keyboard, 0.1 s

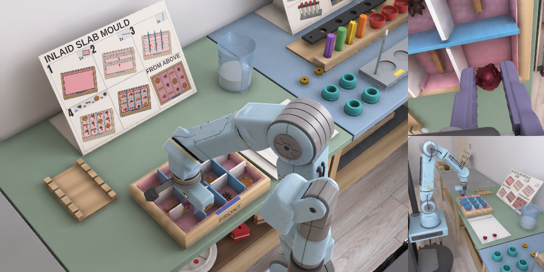R -38 1149 906, 0 100 0, 66 0 -75, 22. Base. Camera 2014, 0 71 70, 100 0 0

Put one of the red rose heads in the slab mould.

> f9 w1 x6
